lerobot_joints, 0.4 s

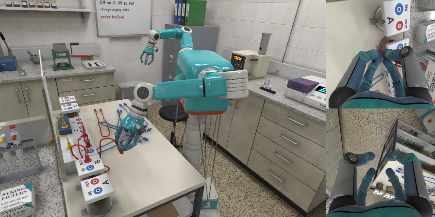R joints 74 120 -63 131 106 -73 -57, 330 -443 245, 29 0 -96, 1 100 0, 34, tips 0 -24 124, 24 0 123, 0 24 123, -24 0 123. L joints 82 108 -88 107 -96 62 80, 430 585 190, 37 23 -90, 43 81 39, 4, tips 0 12 119, 3 0 120, 0 -5 121, -16 0 121. Torso joints 504. Base. Camera 366 1202 649, -10 -89 -44, -99 10 4
{"right_j1.pos": 74.0, "right_j2.pos": 119.7, "right_j3.pos": -62.7, "right_j4.pos": 131.2, "right_j5.pos": 105.9, "right_j6.pos": -72.6, "right_j7.pos": -57.4, "right_grip.pos": 27, "right_thumb_x.pos": 0.0, "right_thumb_y.pos": -23.6, "right_thumb_z.pos": 123.7, "right_index_x.pos": 23.5, "right_index_y.pos": 0.0, "right_index_z.pos": 123.3, "right_middle_x.pos": 0.0, "right_middle_y.pos": 23.5, "right_middle_z.pos": 123.1, "right_ring_x.pos": -23.5, "right_ring_y.pos": 0.0, "right_ring_z.pos": 123.3, "left_j1.pos": 82.3, "left_j2.pos": 108.2, "left_j3.pos": -88.2, "left_j4.pos": 107.1, "left_j5.pos": -95.8, "left_j6.pos": 62.0, "left_j7.pos": 80.2, "left_grip.pos": 3, "left_thumb_x.pos": 0.0, "left_thumb_y.pos": 11.9, "left_thumb_z.pos": 119.4, "left_index_x.pos": 3.2, "left_index_y.pos": 0.0, "left_index_z.pos": 120.2, "left_middle_x.pos": 0.0, "left_middle_y.pos": -5.1, "left_middle_z.pos": 121.1, "left_ring_x.pos": -15.5, "left_ring_y.pos": 0.0, "left_ring_z.pos": 121.3, "t1.pos": 503.9, "forward.pos": 0.0, "left.pos": 0.0, "turn_left.pos": 0.0}

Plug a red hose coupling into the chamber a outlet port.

{"right_j1.pos": 74.0, "right_j2.pos": 119.7, "right_j3.pos": -62.7, "right_j4.pos": 131.2, "right_j5.pos": 105.9, "right_j6.pos": -72.7, "right_j7.pos": -57.4, "right_grip.pos": 27, "right_thumb_x.pos": 0.0, "right_thumb_y.pos": -23.7, "right_thumb_z.pos": 123.7, "right_index_x.pos": 23.8, "right_index_y.pos": 0.0, "right_index_z.pos": 123.5, "right_middle_x.pos": 0.0, "right_middle_y.pos": 23.7, "right_middle_z.pos": 123.5, "right_ring_x.pos": -23.8, "right_ring_y.pos": 0.0, "right_ring_z.pos": 123.5, "left_j1.pos": 76.3, "left_j2.pos": 106.3, "left_j3.pos": -90.4, "left_j4.pos": 100.9, "left_j5.pos": -107.8, "left_j6.pos": 40.5, "left_j7.pos": 89.3, "left_grip.pos": 0, "left_thumb_x.pos": 0.0, "left_thumb_y.pos": -15.0, "left_thumb_z.pos": 95.4, "left_index_x.pos": -34.7, "left_index_y.pos": 0.0, "left_index_z.pos": 71.2, "left_middle_x.pos": 0.0, "left_middle_y.pos": 34.8, "left_middle_z.pos": 70.1, "left_ring_x.pos": 25.5, "left_ring_y.pos": 0.0, "left_ring_z.pos": 78.3, "t1.pos": 503.9, "forward.pos": 0.0, "left.pos": 0.0, "turn_left.pos": 0.0}
